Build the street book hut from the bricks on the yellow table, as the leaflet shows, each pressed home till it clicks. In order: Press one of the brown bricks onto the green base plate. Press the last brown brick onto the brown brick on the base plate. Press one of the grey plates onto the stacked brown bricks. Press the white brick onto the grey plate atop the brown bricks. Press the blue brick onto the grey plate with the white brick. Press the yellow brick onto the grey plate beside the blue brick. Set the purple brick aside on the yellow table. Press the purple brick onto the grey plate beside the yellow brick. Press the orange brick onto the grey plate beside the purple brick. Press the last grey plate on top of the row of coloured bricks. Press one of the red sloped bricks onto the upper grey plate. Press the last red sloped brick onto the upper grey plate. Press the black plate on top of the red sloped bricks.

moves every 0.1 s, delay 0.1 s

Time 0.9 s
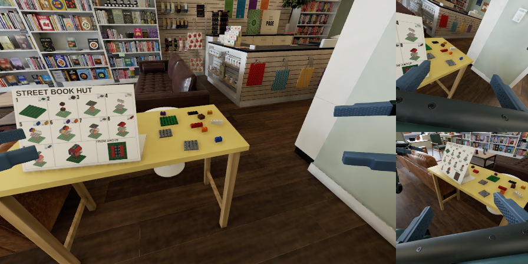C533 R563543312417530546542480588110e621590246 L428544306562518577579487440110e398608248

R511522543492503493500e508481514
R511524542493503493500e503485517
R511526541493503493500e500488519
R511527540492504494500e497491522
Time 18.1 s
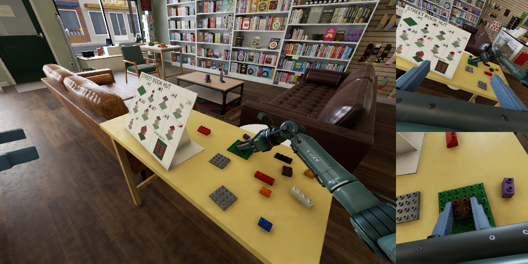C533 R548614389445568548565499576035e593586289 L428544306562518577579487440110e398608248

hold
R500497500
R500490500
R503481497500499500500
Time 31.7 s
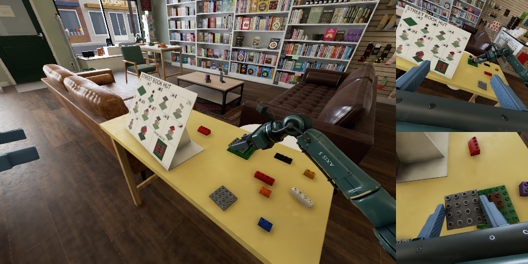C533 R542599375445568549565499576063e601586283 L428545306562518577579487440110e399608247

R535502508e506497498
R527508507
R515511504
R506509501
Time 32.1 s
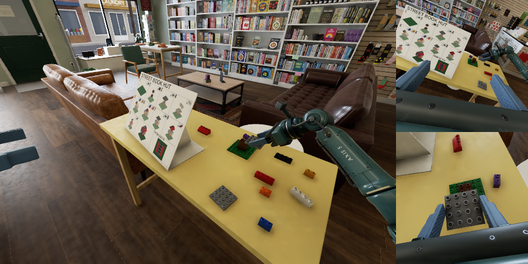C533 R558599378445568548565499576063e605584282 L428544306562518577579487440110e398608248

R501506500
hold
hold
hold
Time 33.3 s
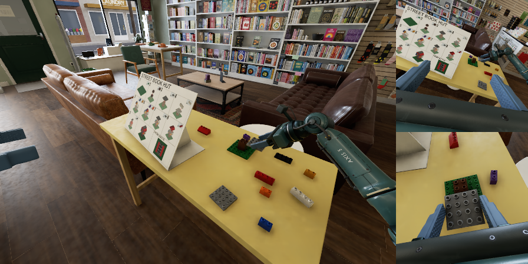C533 R559602379445568549565498576063e605585281 L428544306562518577579487440110e398608248

R484501514
R479501519499500499500
R479501520
R483501515
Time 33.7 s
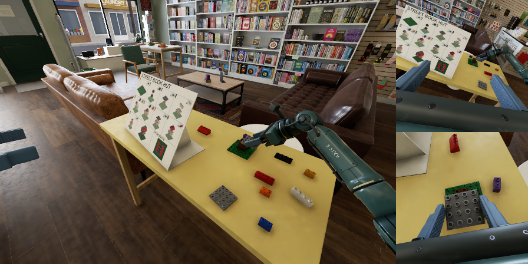C533 R553602384446569548565499576063e599583287 L428544306562518577579487440110e398608248

R490502508
R497502504
R499503502
R500504500
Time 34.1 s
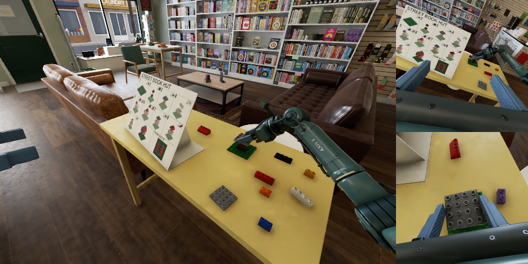C533 R548603389446569548565498576063e594582291 L428544306562518577579487440110e398608248

hold
R500501500
R500501500
hold
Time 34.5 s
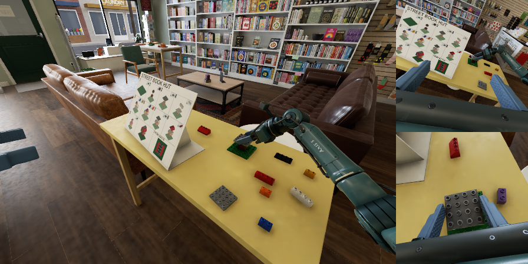C533 R548604389446569548565498576063e594582291 L428544306562518577579487440110e398608248

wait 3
R501501500
hold
hold
R500502500
R500503500
R500505500
R501508500499500499500
R501510500498500499500
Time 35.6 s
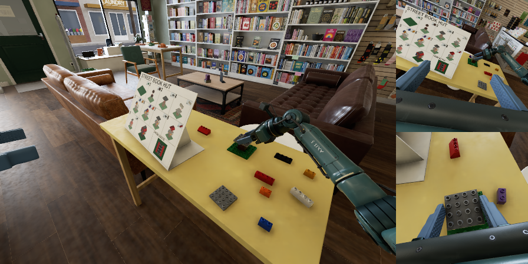C533 R548604389446569549565498576063e594583291 L428544306562518577579487440110e398608248

R501512500
R501513500497500499500
R501513499
hold
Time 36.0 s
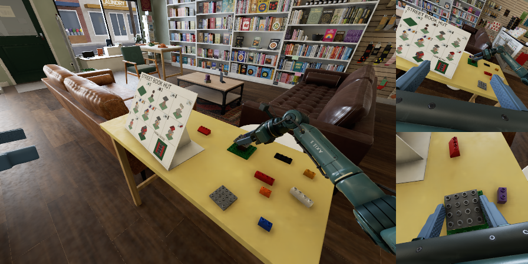C533 R548605389445569548565499576063e594583291 L428544306562518577579487440110e399608248

R501511499498500499500
R501509500
R500506500499500499500
R500503500
R500501500500500499500
hold
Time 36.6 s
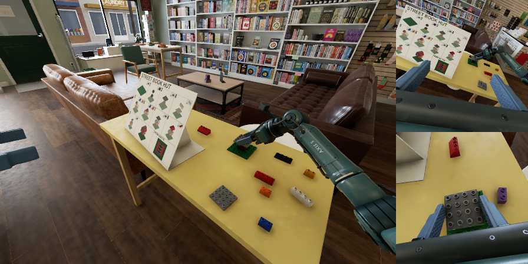C533 R548605389445569548565499576063e594583291 L428544306562518577579487440110e398608248

hold
R500501500500500500514
hold
hold
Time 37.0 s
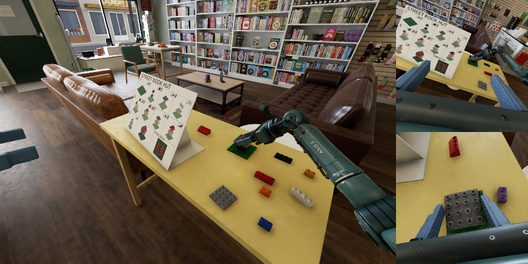C533 R548605389446569548565499576071e594583290 L428544306562518577579487440110e398608248

hold
R500497500
R500491500
R502484496
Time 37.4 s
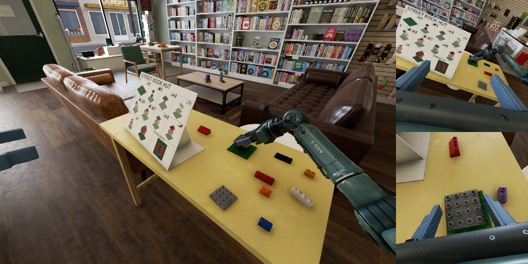C533 R548604389446569548565499576077e594583290 L428544306562518577579487440110e398608248

R508477484501501501500
R515474472502502502500
R520478463503503503500e531509467
R522484458504504505500
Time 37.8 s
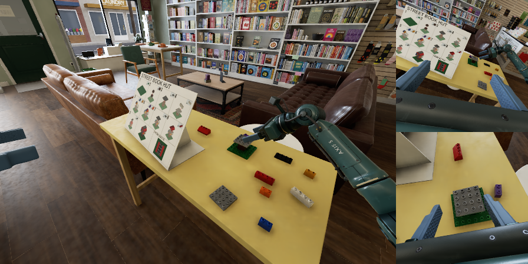C533 R553594380445566551567498574077e602582286 L428544306562518576579487440110e398608248

R523489456505505506500
R523492455505505505500
R522497454503506504500
R522501454501507502500
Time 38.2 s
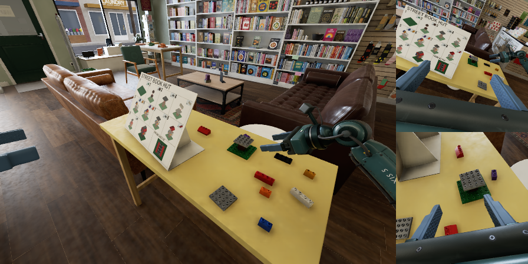C533 R563590361445558560573498568077e617586265 L428545306562518576579487440110e399608247

R522507455498509498500
R521512456494510496500
R520516458492511495500e520469457
R517519462491511495500e510484465
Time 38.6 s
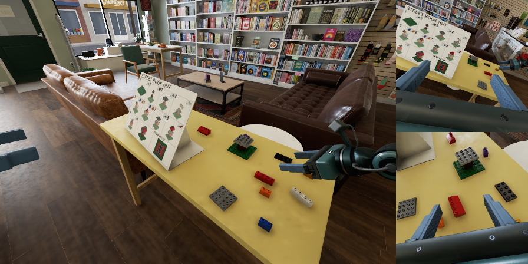C533 R573593340456563565582499557077e629577242 L428545306562518576579487440110e399608247

R514522470493509496500e499505472
R513523477495507497500e495511476
R508519487497505498500
R503513495
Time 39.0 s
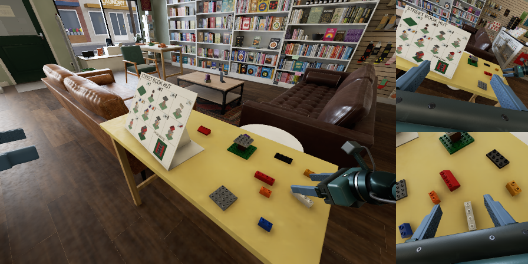C533 R579602328468571563589499546077e630575228 L428544306562518576579487440110e398608248

R501507499
hold
hold
R500501500499500500460
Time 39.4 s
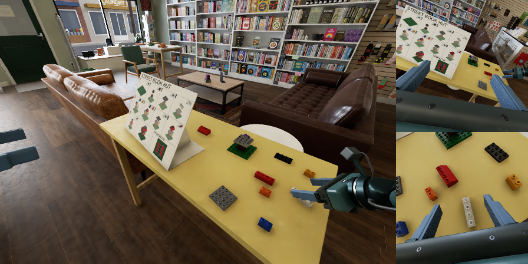C533 R579605327469571563589498545077e630577226 L428544306562518577579487440110e398608247

R501504500499499500460
R502508501500499500460
R503512502500498501467
R504515502500498501500
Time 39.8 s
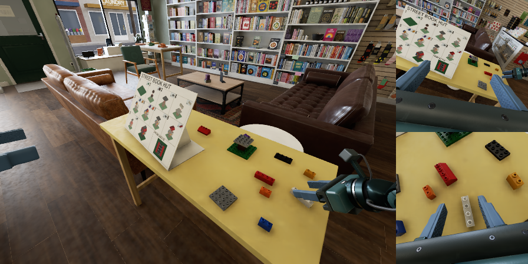C533 R580607328468571562589499546053e630577226 L428544306562518577579487440110e398608248

R503515501
R501515500500499500500
R500510500
R500506500
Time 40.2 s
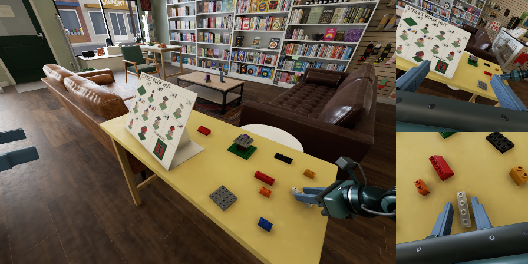C533 R581614328466571562587500549033e629579225 L428544306562518577579487440110e398608247

R500503500
hold
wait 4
R500499500
hold
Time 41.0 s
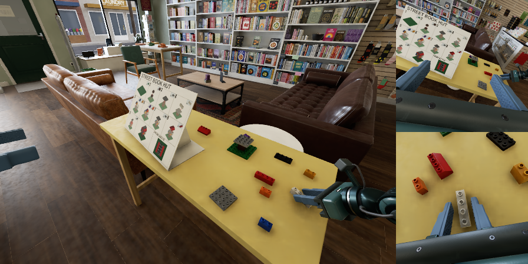C533 R581615328466571562587500548033e628580225 L428544306562518577579487440110e398608247

hold
hold
R500500500500500500467
hold
hold
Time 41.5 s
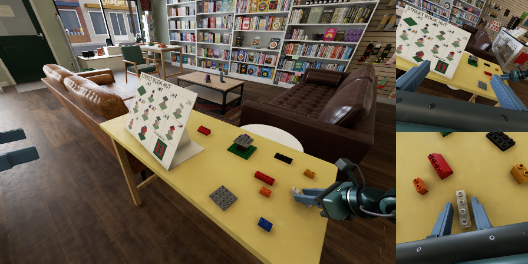C533 R581614328466571562587500548029e628580225 L428544306562518577579487440110e398608247

hold
hold
hold
R500496500
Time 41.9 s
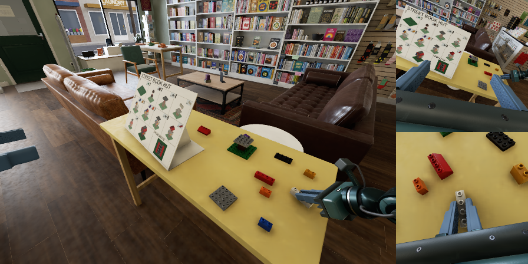C533 R581614328466571562587500548014e628580225 L428544306562518577579487440110e398608247

R500489501
R497480507500499500500
R492473517500497500500
R489473526500496500500e500499536
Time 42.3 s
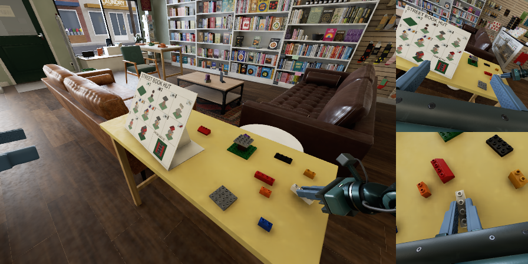C533 R580609330466571562587499549014e629578227 L428544306562518577579487440110e398608248

R488478531500495500500e491514541
R486483533500495500500e486519544
R483484538500494500500e481517549
R481485544501493500500
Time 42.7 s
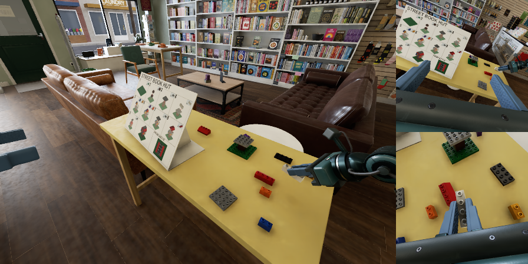C533 R575600342462572558583500555014e627581245 L428544306562518577579487440110e398608248

R480487547501492500500
R480489547501493500500
R480492547500493500500
R480495547501493500500
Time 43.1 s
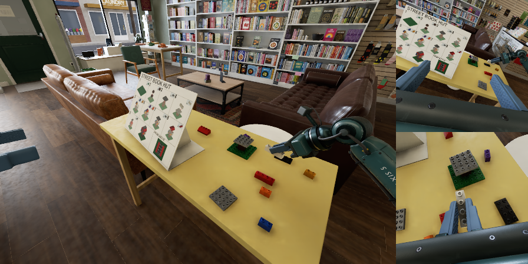C533 R566595363455572553576500565014e615585269 L428544306562518577579487440110e398608247

R480498547501493500500
R480501547501493500500
R483505542501495500500
R487510534501497500500
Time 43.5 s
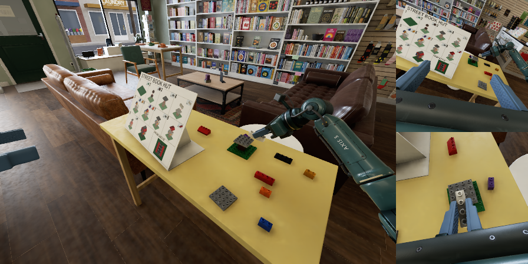C533 R556594383449572547568499574014e600580288 L428545306562518577579487440110e399608247

R492511522
R497511511
R500508504
R501503501500500500500
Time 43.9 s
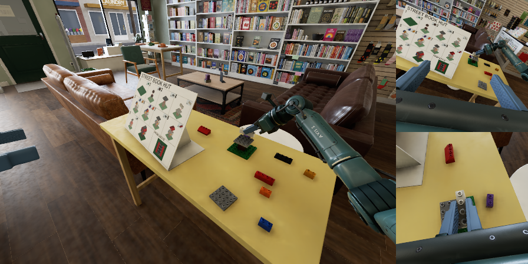C533 R552598393448572546565499576014e591576296 L428545306562518577579487440110e399608247

hold
R500500500
hold
hold
R501502499
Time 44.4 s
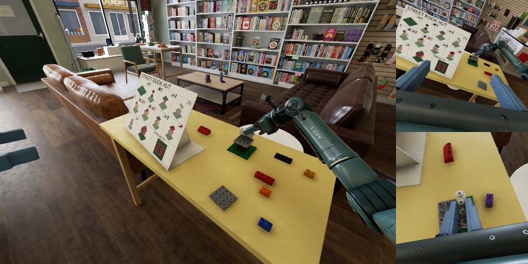C533 R552599394448572546565499576014e591576296 L428545306562518577579487440110e399608247

R501504499
R501504499
R501504500
R500504500
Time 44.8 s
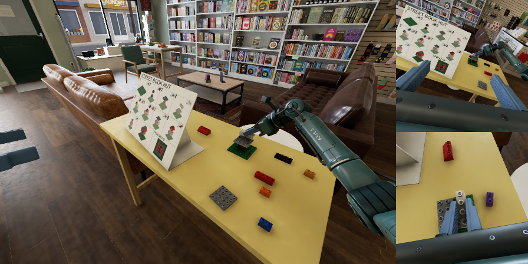C533 R552600393448572546565499576014e591577295 L428545306562518577579487440110e399608247

R500503500
R500502500
hold
R500501500500500500500
hold
R500502500
R500504500
R500506500499500500500
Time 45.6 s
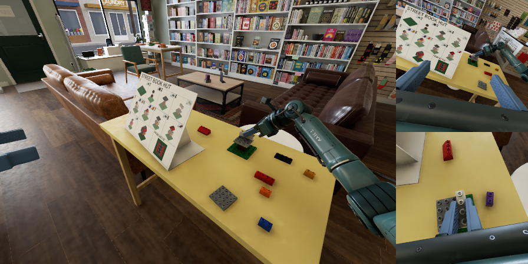C533 R552601393448572546565498576014e591577295 L428545306562518577579487440110e399608248

R500509500498500500500
R500511499
R500511499498500499500
hold
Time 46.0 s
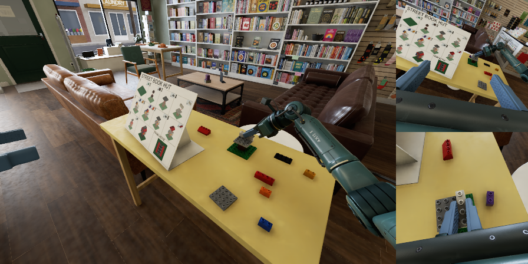C533 R552602394448572546565499576014e591578295 L428545306562518577579487440110e399608248

R500508499
R500505500499500499500
R500503500
R500501500500500499500
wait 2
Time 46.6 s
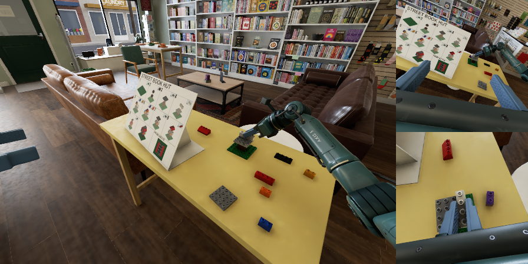C533 R552602393448572546565499576014e591578295 L428544306562518577579487440110e399608247

R500501500500500500515 L500500500500500500460
L500500500500500500460
L500500500500500500460
L500500500500500500460
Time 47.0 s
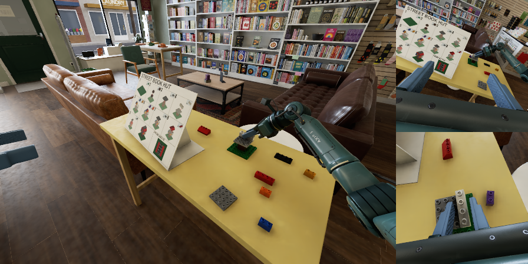C533 R552602393448572546565499576029e591578295 L428544306562518577579487440093e398608247

L500500500500500500460
R500499500 L500500500500500500460
L500500500500500500462
hold
